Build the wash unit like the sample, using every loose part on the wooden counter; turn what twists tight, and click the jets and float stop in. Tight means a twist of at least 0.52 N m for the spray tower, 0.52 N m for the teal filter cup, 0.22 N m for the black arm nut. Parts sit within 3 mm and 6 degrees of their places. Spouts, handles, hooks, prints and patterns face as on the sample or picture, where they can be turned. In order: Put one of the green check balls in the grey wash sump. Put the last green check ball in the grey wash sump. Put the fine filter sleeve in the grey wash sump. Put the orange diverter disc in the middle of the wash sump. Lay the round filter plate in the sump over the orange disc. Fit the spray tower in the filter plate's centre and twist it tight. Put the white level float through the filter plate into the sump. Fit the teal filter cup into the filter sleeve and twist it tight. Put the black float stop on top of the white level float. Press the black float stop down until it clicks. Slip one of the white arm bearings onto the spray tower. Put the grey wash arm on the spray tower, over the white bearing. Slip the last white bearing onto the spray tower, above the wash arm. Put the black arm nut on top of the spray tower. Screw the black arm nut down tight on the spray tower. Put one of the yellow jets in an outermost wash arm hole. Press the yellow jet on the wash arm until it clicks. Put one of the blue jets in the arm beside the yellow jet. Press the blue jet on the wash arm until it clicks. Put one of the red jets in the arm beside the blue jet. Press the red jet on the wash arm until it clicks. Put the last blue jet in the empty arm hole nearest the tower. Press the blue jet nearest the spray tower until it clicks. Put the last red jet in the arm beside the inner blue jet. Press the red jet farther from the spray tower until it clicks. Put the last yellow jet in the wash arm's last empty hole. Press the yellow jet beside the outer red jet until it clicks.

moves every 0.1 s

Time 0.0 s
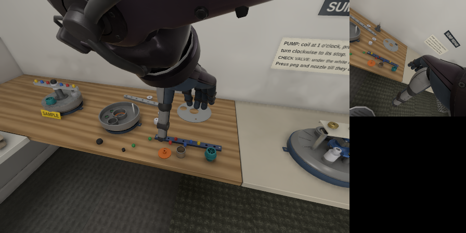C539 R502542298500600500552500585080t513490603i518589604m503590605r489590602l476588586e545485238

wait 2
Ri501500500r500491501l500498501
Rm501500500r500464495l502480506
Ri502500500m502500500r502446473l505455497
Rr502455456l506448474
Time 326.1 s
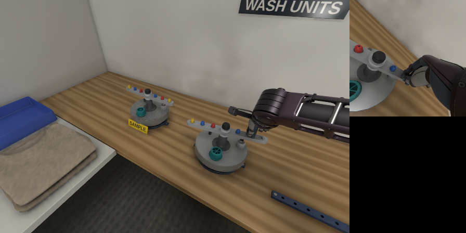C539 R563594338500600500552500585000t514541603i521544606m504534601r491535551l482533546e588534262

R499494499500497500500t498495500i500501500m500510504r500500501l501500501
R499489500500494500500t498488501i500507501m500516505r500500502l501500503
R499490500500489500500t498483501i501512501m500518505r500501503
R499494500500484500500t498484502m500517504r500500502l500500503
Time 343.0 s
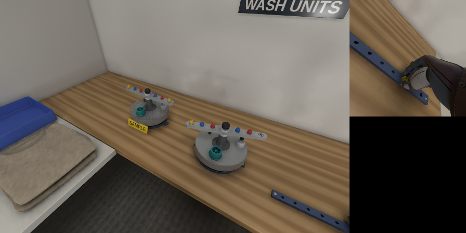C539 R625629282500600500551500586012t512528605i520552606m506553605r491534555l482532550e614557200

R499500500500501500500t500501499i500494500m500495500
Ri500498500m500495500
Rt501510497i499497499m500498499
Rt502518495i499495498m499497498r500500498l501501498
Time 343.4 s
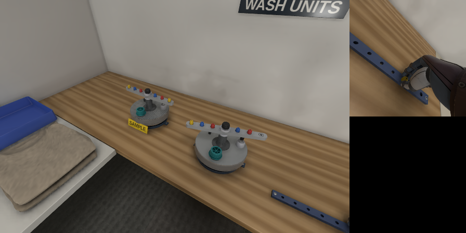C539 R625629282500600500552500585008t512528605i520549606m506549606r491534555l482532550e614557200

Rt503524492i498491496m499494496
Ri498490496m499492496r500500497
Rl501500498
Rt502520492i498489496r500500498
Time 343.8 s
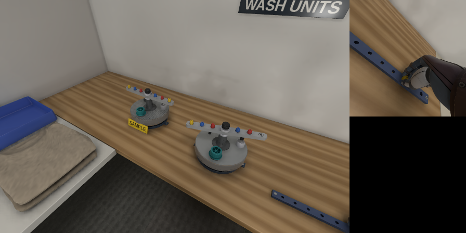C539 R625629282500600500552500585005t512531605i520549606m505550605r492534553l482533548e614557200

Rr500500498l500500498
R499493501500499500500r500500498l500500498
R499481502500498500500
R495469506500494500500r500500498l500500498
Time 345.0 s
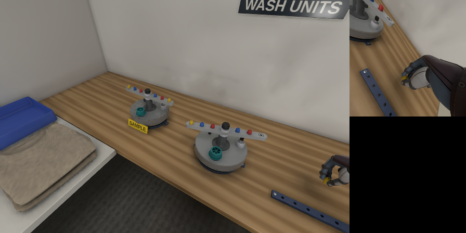C539 R607604303500600500518500598005t512532605i520549606m505550605r492535548l482534544e613545218

R466480538500487500500
R466480538500487500500e489489539
R466480539501486500500e486488539
R466480539501486500500e484491539
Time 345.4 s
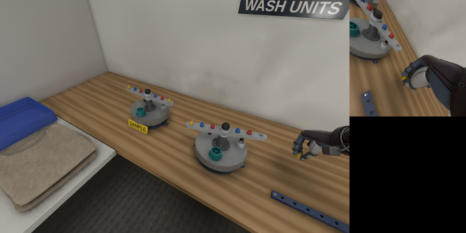C539 R592595321500600500496500600005t512532605i520549606m505550605r492536547l481535543e608541234

R467480538500486500500
R467483537500486500500
R467487537501485500500
R473497530501487500500
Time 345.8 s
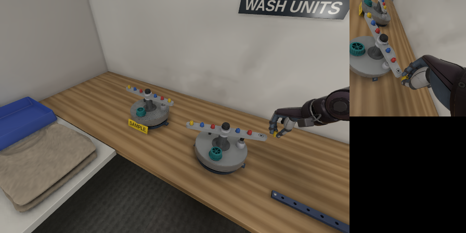C539 R579588337500600500476500597005t512532605i520549606m505550605r492536547l481535543e601540250

R484510517501491500500t504519492i497489495
R494514506
R498509500500499500500
hold
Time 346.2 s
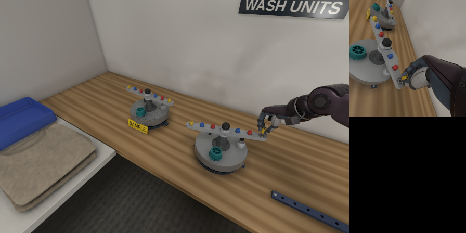C539 R575592341500600500468500595005t512532605i519550605m504550605r492536547l481535543e598544255

hold
hold
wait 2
Rt502519493m500492496
hold
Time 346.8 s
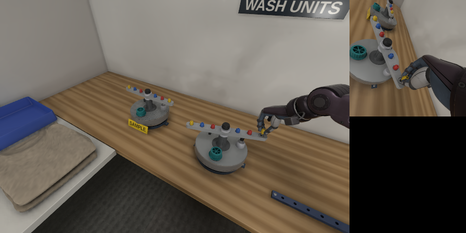C539 R575592341500600500468500595005t512532605i519550605m504550605r492536547l481535543e598544255

hold
R499500499503500500500
R499501498507500501500
R499503497508500501500
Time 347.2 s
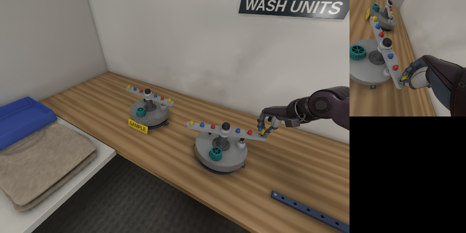C539 R575592341499600504468496595005t512531605i519549605m504550605r492536547l481535543e599545253

R498504498
R498505499
R498506500
R499506500
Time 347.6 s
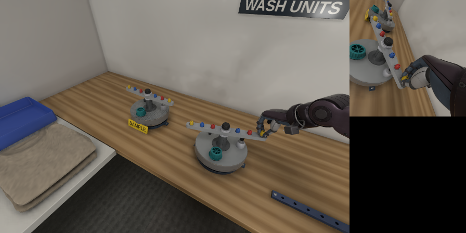C539 R575594341499600508468492595005t512531605i519549605m504550605r492536547l481535543e601546251

R499506500e499500502
R499506499
R499505499
R499504499
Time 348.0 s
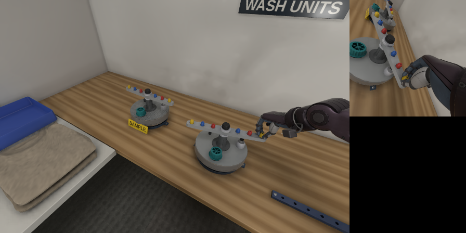C539 R575597341499600508469492595005t512531605i519549605m504550605r492536547l481535543e601547252

hold
hold
R497500496
R496500492
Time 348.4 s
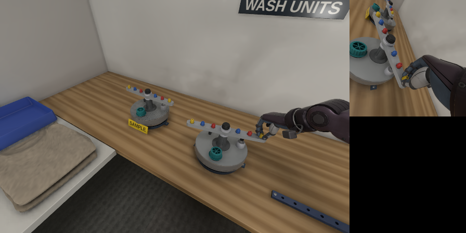C539 R575597340499600508469492595005t511532605i519549605m504550605r492536547l481535543e601547251

R495499489
R494498489
R494498489
R494497489
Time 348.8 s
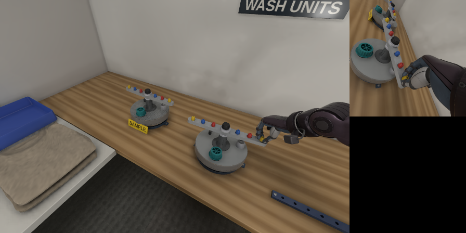C539 R573597335499600508469492595005t511531605i519549605m504550605r492536547l481535543e603545248

R494497489
R494497490
R496498494
R497499498
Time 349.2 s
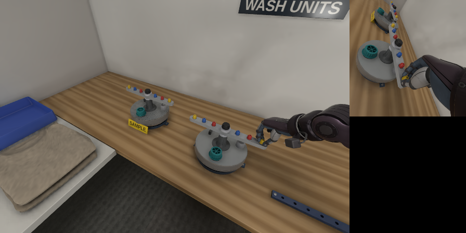C539 R572596332499600508469492595005t511531605i519549605m504550605r492536547l481535543e604544246

hold
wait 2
Rt502514495i499491497m500493497
R499500500500499500500t501505499i500497499m500498499
Rt500499500i500501500m500501500
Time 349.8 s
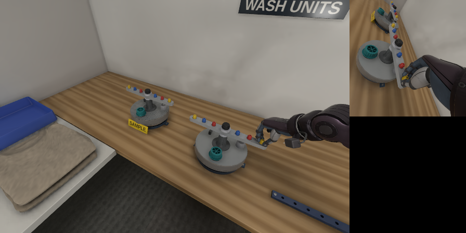C539 R572596332499600508468492595005t511531605i520549605m504550605r492536547l481535543e604544246

Rt500497500i499503500m500503500
Rt500495500i500505500m500505500
Rt501492499i500506500m500507500r500500503l501498502
Rt501494499i500504500m501505500r500499503l500499502
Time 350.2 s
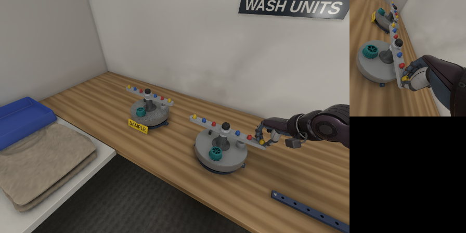C539 R572596332499600508468492594016t512526605i520554605m504555605r492535547l482535543e604544246

Rt501497499i500501500m501500500r500498506l500498505
Ri500499500r500500504l500499503
R498499499t500501500r500500503
Rr500500502l501500501
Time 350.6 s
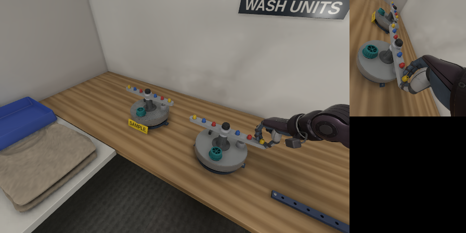C539 R572596332498600508468492594019t512523604i520555605m505555605r492535553l482533547e604544246

Rl501500501
Rr500500502
R499496500l500500501
R499490500l500500502
R499486500
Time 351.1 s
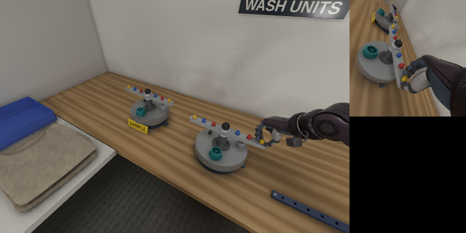C539 R572594332498600508468492594018t512524604i520555605m505555605r492534555l482533549e604544245

R498487501
R498491504498501499500e495492506
R497495509496500499500e491493513
R497498512495500499500
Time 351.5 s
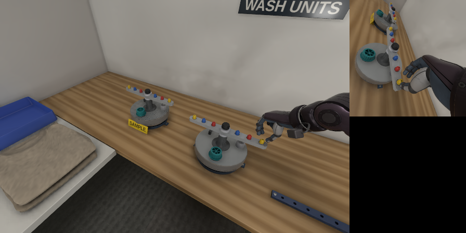C539 R572591334499600506468494595018t512524604i520555605m505555605r492534555l482533550e602541248

R496500512495500499500
R497500508496500499500
R498500504
hold
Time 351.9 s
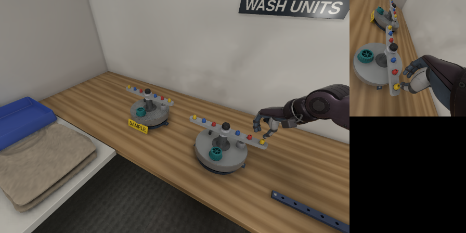C539 R571591337500600500468500595018t512524604i520555605m505555605r492534555l482533550e599541252

hold
hold
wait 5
R498499499
hold
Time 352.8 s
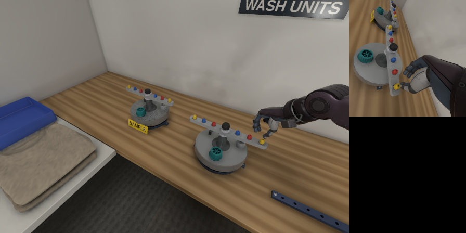C539 R571591337500600500468500595018t512524604i520555605m505555605r492534555l482533550e599541252

hold
hold
R498503500
R498507500
R499508499
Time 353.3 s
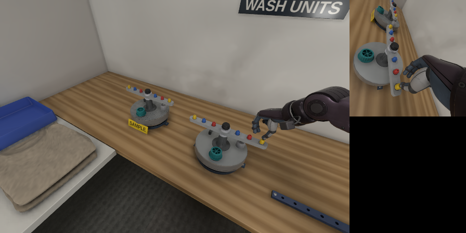C539 R571593337500600500468500595018t512524604i520555605m505555605r492534555l482533550e599542253

R500507499
R500507499
R500508499
R499510499
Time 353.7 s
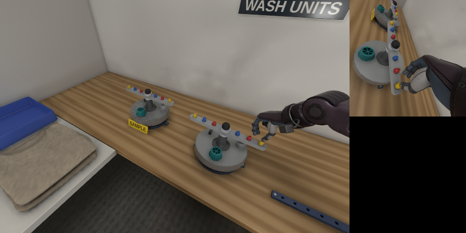C539 R571594337500600500468500595017t512525604i520555605m505555605r492534555l482533550e600543253

R499512499t501499501
R499515500
R500517500
R500517501
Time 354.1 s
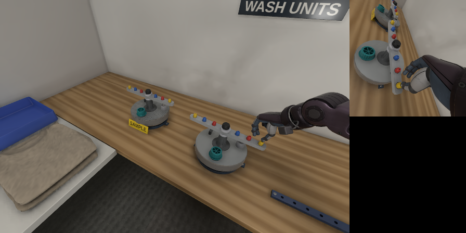C539 R571595338500600501468499595016t511526604i520555605m505555605r492534555l482533550e600544254

Rt503497502
Rt503496502
Rt504495502
hold
Rt504494502
Rt505494502
hold
Rt505494502
R500516501t505494502
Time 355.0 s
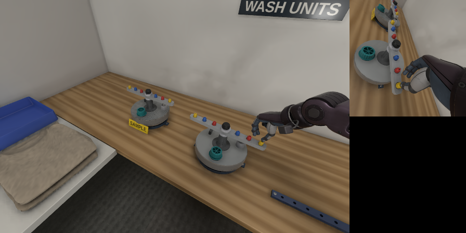C539 R571595338501600500468500595017t512526604i520555605m505555605r492534555l482533550e600544254

R500512501t505493502
R499508502t505493502
R499505502t505493502
R499501501
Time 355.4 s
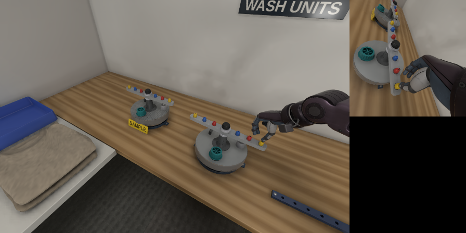C539 R571594338500600500468500595019t513523605i520555605m505555605r492534555l482533550e599543253

R499498500
R498495500
R498492500t501498500
R498486500t498502500
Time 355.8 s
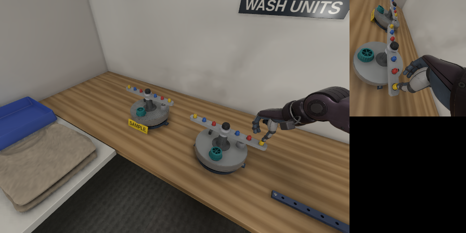C539 R571592337500600500468500595023t517519606i520555605m505555605r492534555l482533550e599542253

R498480500t496504499e498488498
R500470498t496505499e498483496
R503459495e499480493
R509453488t499490499i500511500m500511500
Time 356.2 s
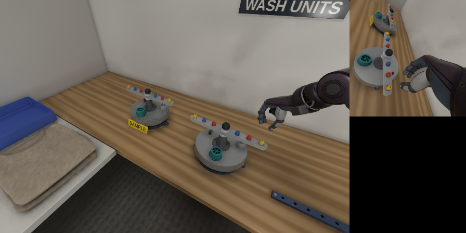C539 R571581337500600500468500595019t513523605i520555605m505555605r492534555l482533550e598536251

R517455479t500477499i500523500m500523500
R521466474t500467498i500530500m500533500
R521478475
R514489483i500512498
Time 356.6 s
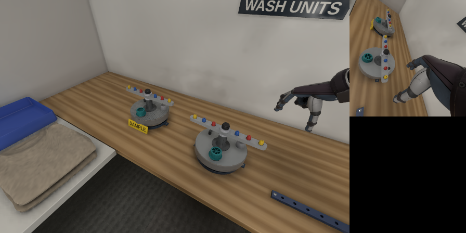C539 R579567328500600500468500595077t513495604i520584606m506585606r492534555l482533550e602532242

R506496492t500495499i500505498
hold
hold
hold
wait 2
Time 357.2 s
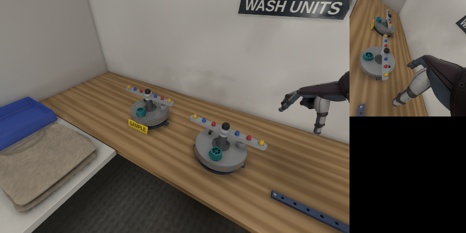C539 R581566326500600500468500595080t513490603i520586605m506589605r492534555l482533550e603532240

R498499500
hold
hold
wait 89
R496510497
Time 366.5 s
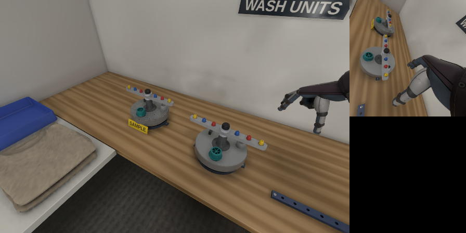C539 R581566326500600500468500595080t513490603i520588605m506589605r492534555l482533550e603532240

R493521494e504504494
R491531492
R490536491
R490539491
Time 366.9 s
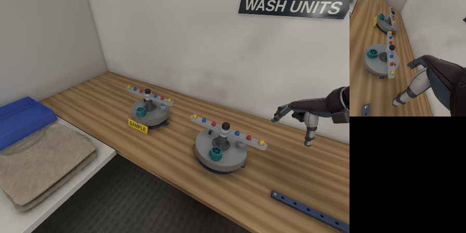C539 R578577323500600500468500595080t513490603i520588605m506589605r492534555l482533550e605535238

R491537492
R493530494
R496522497
R498512499
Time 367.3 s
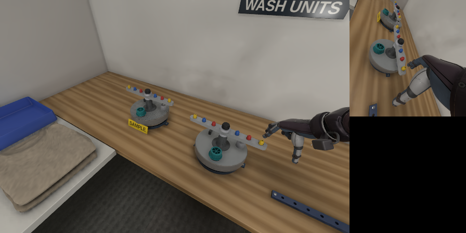C539 R576590321500600500468500595080t513490603i520588605m506589605r492534555l482533550e607540237

hold
hold
hold
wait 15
R499503501
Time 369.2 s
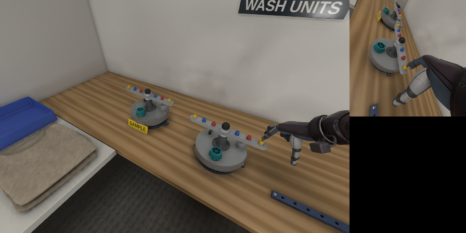C539 R576591321500600500468500595080t513490603i520588605m506589605r492534555l482533550e607541237

R499506502
R500507502e499499502
R500505500e500499500
R500503500
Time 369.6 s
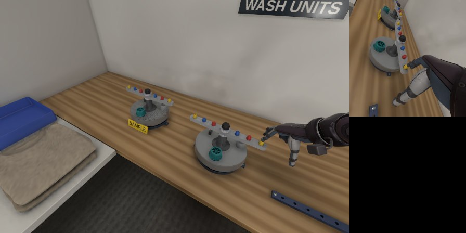C539 R576593321500600500468500595080t513490603i520588605m506589605r492534555l482533550e607541238

R500502501
R501500503
R501499503
hold
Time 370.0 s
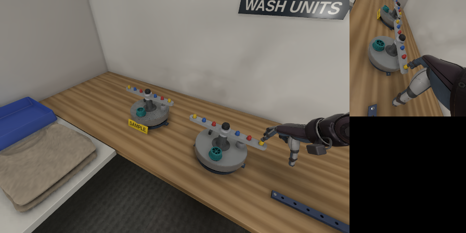C539 R577594322500600500468500595080t513490603i520588605m506589605r492534555l482533550e607542238

hold
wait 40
R498499500
R498498499
R498497500
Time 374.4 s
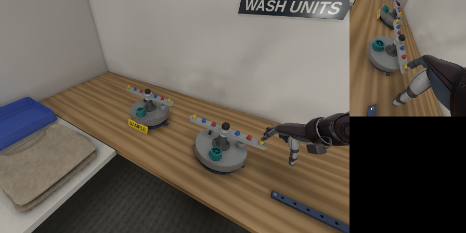C539 R577594322500600500468500595080t513490603i520588605m506589605r492534555l482533550e607542238

R498496500
R498496500
R498495500
R498491500
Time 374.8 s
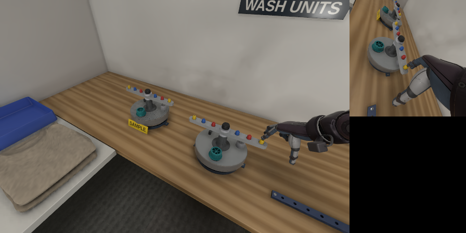C539 R577592323500600500468500595080t513490603i520588605m506589605r492534555l482533550e607541238

R499484499
R500473498
R503463495
R510460487
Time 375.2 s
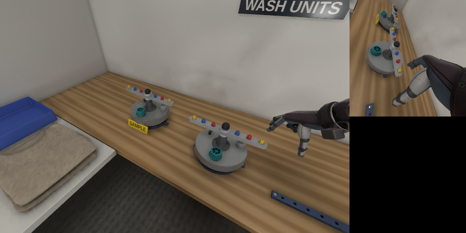C539 R578580321500600500468500595080t513490603i520588605m506590605r492534555l482533550e606538237

R517461480e504486477
R519471478
R516482481
R508493489
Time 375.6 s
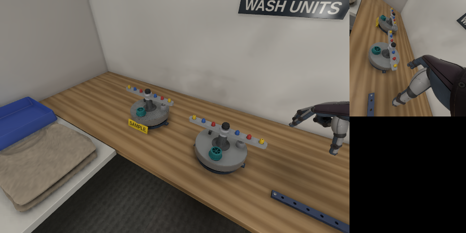C539 R585570313500600500468500595080t513490603i520588605m506590605r492534555l482533550e608534228

R502497496
hold
hold
hold
